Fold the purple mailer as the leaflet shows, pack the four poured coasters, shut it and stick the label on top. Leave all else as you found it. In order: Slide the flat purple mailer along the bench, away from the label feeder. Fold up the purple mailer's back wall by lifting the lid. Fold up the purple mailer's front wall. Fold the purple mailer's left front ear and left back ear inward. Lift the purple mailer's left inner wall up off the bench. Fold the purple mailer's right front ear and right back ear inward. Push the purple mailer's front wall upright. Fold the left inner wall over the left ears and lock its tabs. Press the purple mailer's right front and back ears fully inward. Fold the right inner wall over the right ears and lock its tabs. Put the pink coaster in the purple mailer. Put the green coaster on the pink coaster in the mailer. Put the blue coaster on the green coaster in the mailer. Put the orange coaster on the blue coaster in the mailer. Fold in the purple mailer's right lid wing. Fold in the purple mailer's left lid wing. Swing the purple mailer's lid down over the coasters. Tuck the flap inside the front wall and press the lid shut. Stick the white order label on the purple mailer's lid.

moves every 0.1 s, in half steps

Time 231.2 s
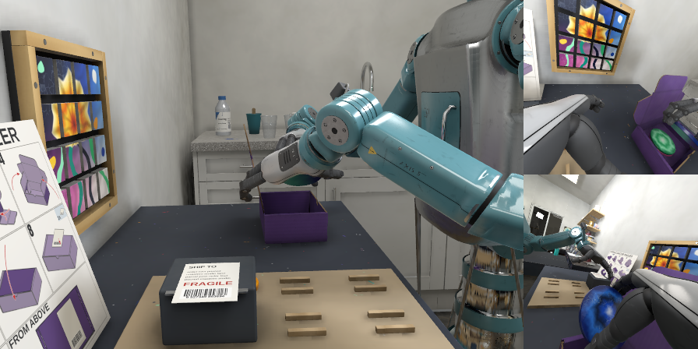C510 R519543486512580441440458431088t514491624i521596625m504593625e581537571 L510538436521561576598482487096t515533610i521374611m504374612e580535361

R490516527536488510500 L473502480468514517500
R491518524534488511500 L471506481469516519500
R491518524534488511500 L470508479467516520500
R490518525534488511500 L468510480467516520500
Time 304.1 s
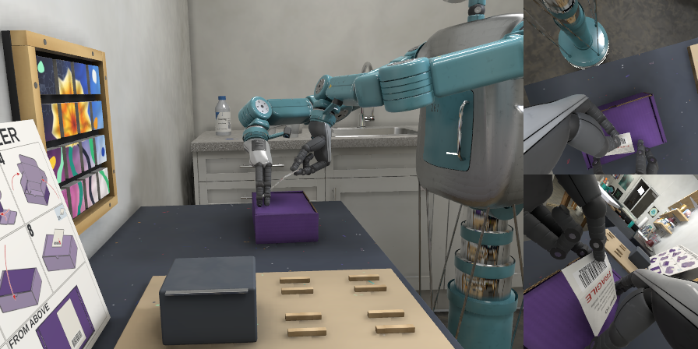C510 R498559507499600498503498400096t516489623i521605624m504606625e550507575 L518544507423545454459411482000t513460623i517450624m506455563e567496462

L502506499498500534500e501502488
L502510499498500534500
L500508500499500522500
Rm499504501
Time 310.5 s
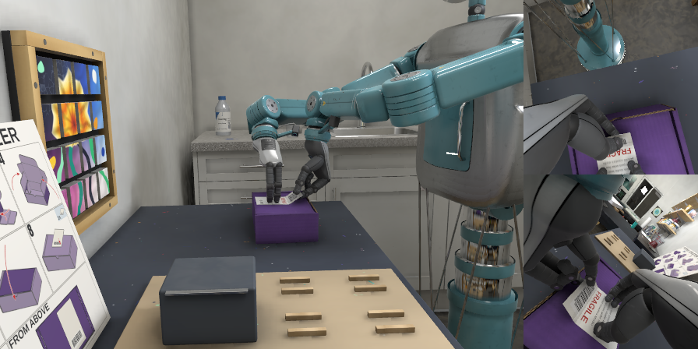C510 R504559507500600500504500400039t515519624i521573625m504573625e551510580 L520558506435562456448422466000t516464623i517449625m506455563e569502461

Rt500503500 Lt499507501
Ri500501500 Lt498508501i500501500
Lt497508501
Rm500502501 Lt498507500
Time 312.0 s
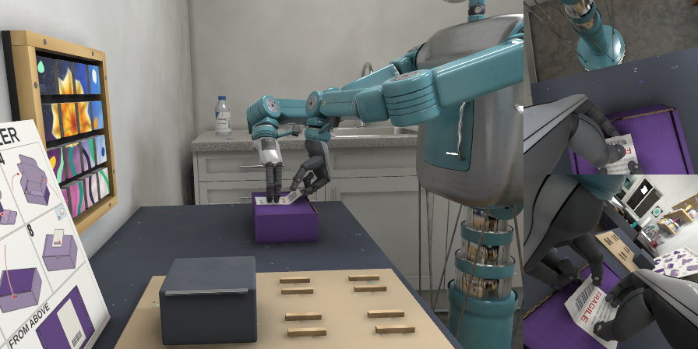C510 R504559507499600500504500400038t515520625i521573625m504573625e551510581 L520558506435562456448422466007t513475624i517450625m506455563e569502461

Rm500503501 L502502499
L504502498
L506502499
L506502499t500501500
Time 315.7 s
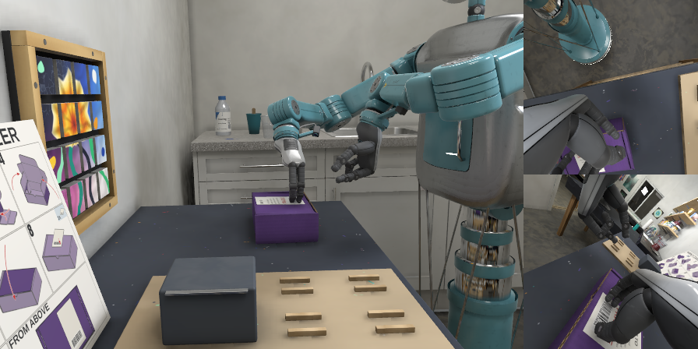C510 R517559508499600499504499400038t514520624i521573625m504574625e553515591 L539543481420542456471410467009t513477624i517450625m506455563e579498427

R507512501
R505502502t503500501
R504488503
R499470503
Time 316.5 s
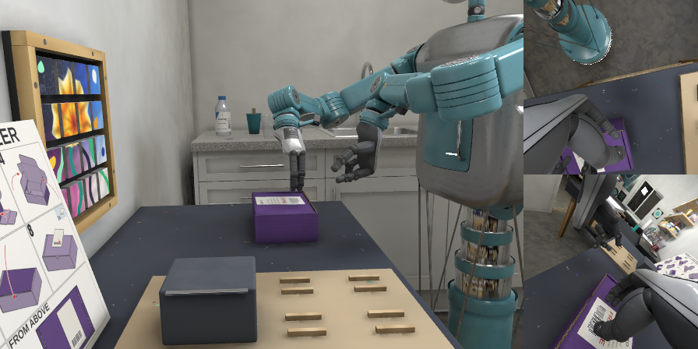C510 R518552509500600500504500400038t515520625i521573625m504573626e552513592 L539543481420542456471410467009t513477624i517450625m506455563e579498427

hold
R498476523t500498500i500502500m500502500 L501490488t502492500i499492500m500501508
R493450550t500492500i500508500m500508500 L500478476t502498500i498482500
R490432569t500487500i500513500m500513500 L501468469t501505500i498478500
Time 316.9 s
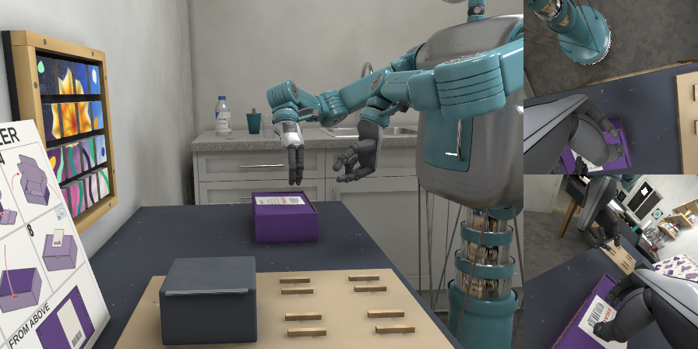C510 R517547513500600500504500400043t515518625i521576625m504576626e552511596 L539541478420542457471410467008t514473624i516443625m506456569e580496425

R489432571t500483500i500516500m500516500 L503468468t501513500i499478500m500499503
R490438564t500482500i500517500m500517500 L502472471t500516500i500480500m500500502
R493450550t500482499i500516500m500518500 L501478478t500518500i500482500m500500502
R496472529i500510500 L501488488t500518500i500482500m500501503
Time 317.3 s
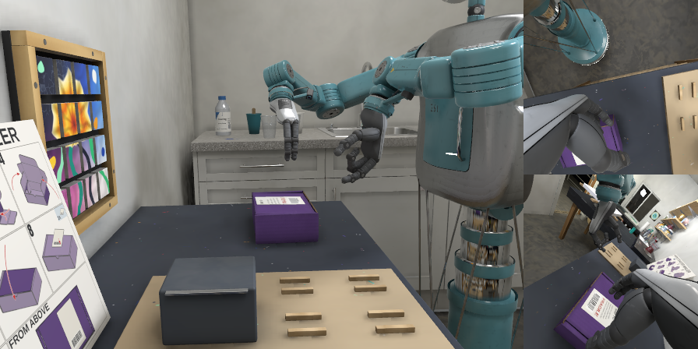C510 R515534527500600500504500400086t515496625i521598626m504597626e552506606 L540535472420542457471410467039t515490624i515416626m506456572e583493420

R498490510i500506499
Lm500500501
hold
hold
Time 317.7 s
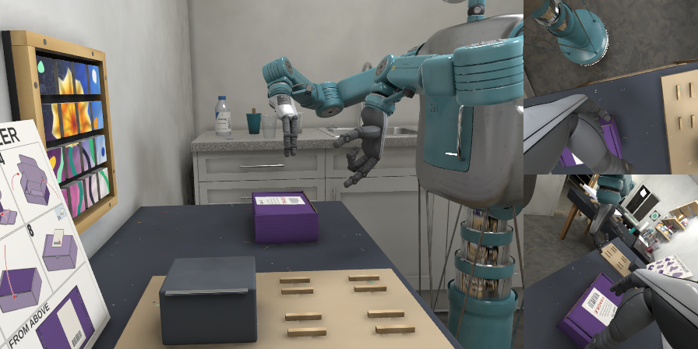C510 R515533528500600500504500400096t515491624i521601626m504604626e551505606 L540535472420542457471410467057t515502624i515404626m506456574e584492419

hold
hold
hold
hold
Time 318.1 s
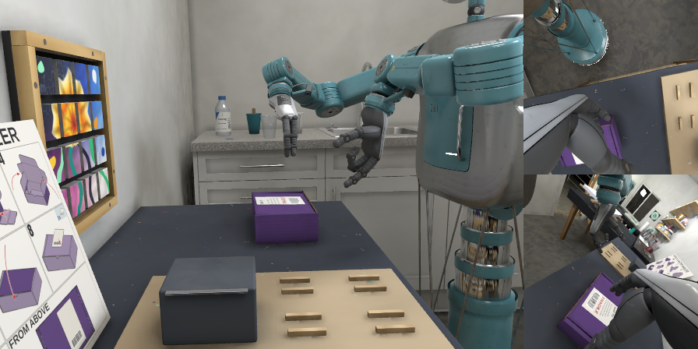C510 R515533528500600500504500400096t515491624i521601626m504604626e551505606 L540535472420542456471410467057t515502624i515404626m506456574e584492419

hold
hold
hold
hold
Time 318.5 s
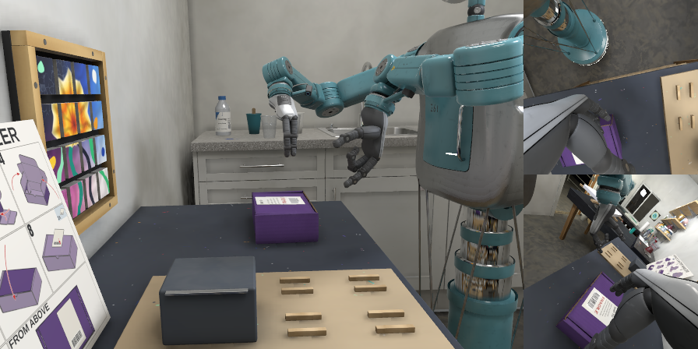C510 R515533528500600500504500400096t515491624i521601626m504604626e551505606 L540535472420542456471410467057t515502624i515404626m506456574e584492419

done
